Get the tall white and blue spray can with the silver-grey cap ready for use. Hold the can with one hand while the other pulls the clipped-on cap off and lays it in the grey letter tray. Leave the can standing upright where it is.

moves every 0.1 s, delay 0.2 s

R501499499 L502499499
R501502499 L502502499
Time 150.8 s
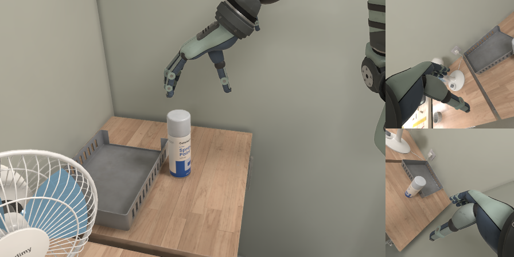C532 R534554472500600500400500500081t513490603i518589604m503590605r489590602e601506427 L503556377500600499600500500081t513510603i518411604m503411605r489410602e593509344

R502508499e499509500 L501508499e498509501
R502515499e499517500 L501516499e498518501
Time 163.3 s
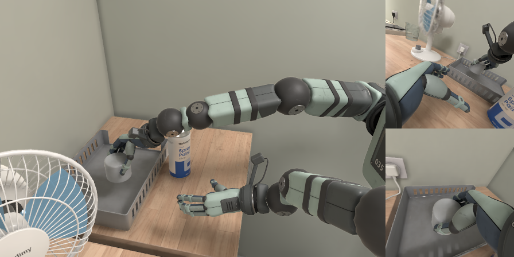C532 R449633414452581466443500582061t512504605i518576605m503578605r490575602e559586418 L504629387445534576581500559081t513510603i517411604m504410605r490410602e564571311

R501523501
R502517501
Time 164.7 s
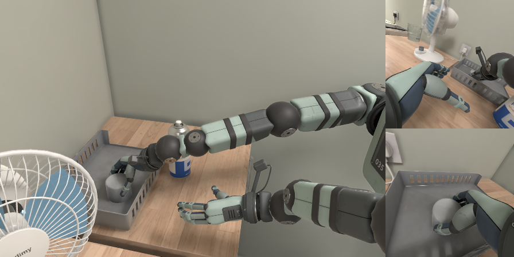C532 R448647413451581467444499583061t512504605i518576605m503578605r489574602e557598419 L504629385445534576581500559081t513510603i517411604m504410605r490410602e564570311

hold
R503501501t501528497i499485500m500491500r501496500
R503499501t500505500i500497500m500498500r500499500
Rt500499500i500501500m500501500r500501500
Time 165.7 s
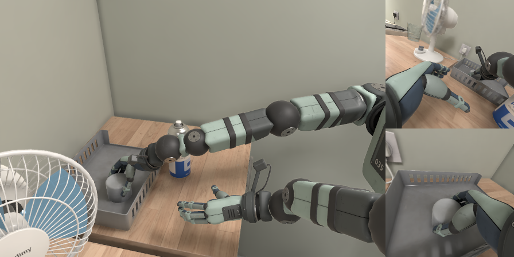C532 R448646413451581467444500583067t513500604i518580605m503580605r489577602e558596419 L504629385445534576581500559081t513510603i517411604m504410605r490410602e564570311

R505463502t500491499i500507499r500510500
R508455504t500496499m500504500
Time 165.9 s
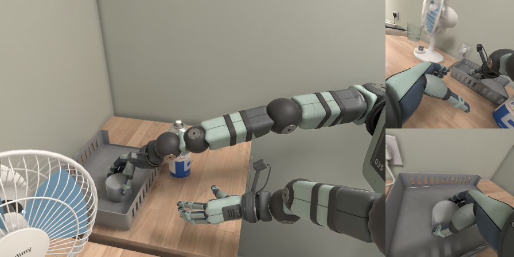C532 R448642413451581467444500583080t512493604i518586605m503586605r489583603e558592419 L504629385445534576581500559081t513510603i517411604m504410605r490410602e564570311

R510453505
R510458506r500501500 L501499501
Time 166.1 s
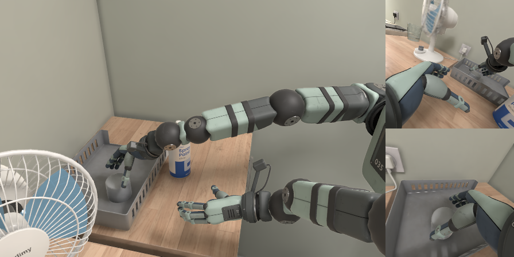C532 R449630414451581467444500583081t512489603i518589604m503589605r489589602e559584418 L504629385445534576581500559081t513510603i517411604m504410605r490410602e564570311

R510468506
R507483504
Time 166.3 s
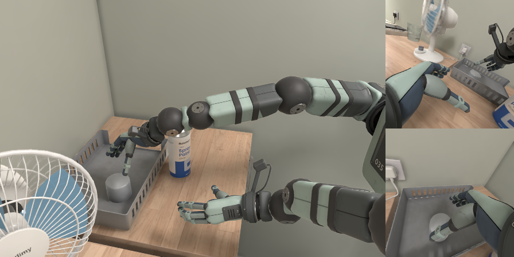C532 R451624415451581467444500583081t512489603i518589604m503590605r489590602e561576417 L504629385445534576581500559081t513510603i517411604m504410605r490410602e564570311

R503493501
hold
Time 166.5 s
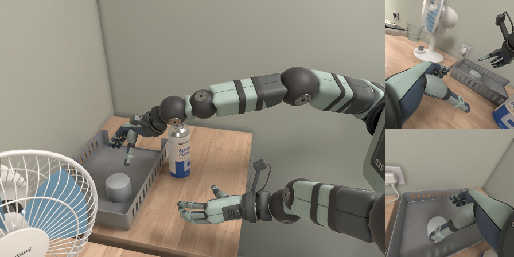C532 R452619416451581467444500583081t512489603i518589604m503590605r489590602e563573417 L504629385445534576581500559081t513510603i517411604m504410605r490410602e564570311

hold
hold
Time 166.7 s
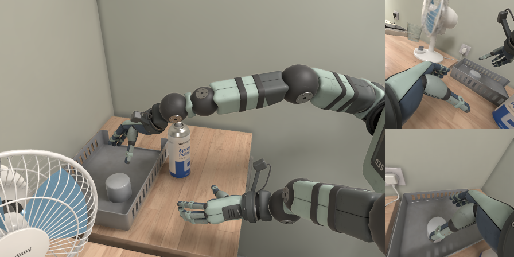C532 R452619416451581467444500583081t512489603i518589604m503590605r489590602e563573417 L504629385445534576581500559081t513510603i517411604m504410605r490410602e564570311

hold
R503499502
R504499503
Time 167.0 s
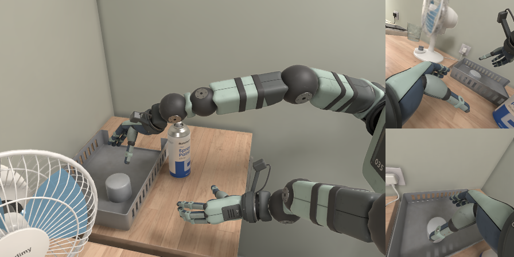C532 R452619416451581467444500583081t512489603i518589604m503590605r489590602e563573417 L504629385445534576581500559081t513510603i517411604m504410605r490410602e564570311

hold
hold
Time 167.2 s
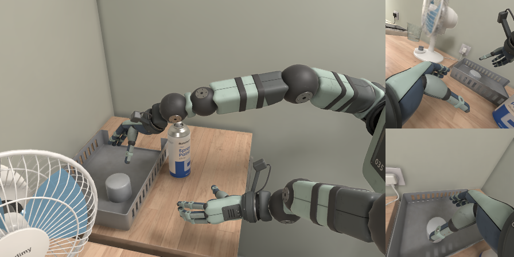C532 R452619416451581467444500583081t512489603i518589604m503590605r489590602e563572417 L504629385445534576581500559081t513510603i517411604m504410605r490410602e564570311

hold
hold
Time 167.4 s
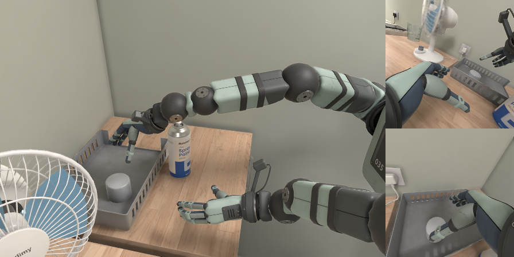C532 R452619416451581467444500583081t512489603i518589604m503590605r489590602e563572417 L504629385445534576581500559081t513510603i517411604m504410605r490410602e564570311

R502499501
hold
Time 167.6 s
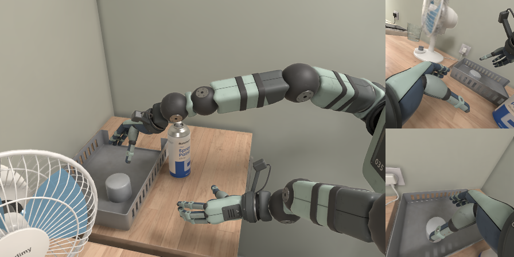C532 R452619416451581467444500583081t512489603i518589604m503590605r489590602e563572417 L504629385445534576581500559081t513510603i517411604m504410605r490410602e564570311

hold
hold
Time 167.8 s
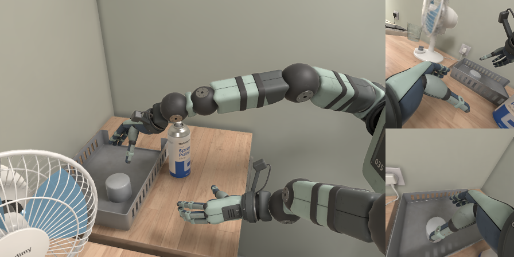C532 R452619416451581467444500583081t512489603i518589604m503590605r489590602e563572417 L504629385445534576581500559081t513510603i517411604m504410605r490410602e564570311

hold
hold
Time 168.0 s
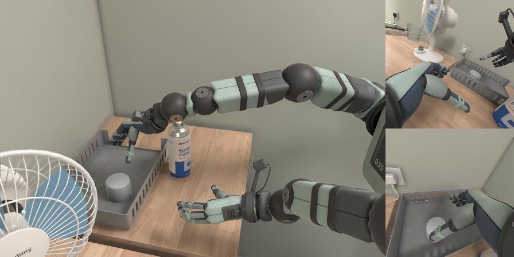C532 R453619416451581467444500583081t512489603i518589604m503590605r489590602e563572417 L504629385445534576581500559081t513510603i517411604m504410605r490410602e564570311

done
